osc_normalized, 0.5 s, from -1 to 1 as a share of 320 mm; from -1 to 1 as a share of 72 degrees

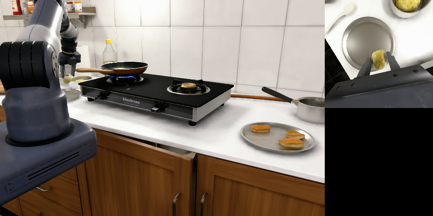R 522 555 986, 5 35 -94, 99 -14 0, 45. Base. Camera -238 -602 1242, 76 56 -33, 58 -81 -1

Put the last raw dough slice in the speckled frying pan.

[0.226, -0.277, 0.207, 0.000, 0.000, -0.108, 0.25, 0.000, 0.000, 0.000]
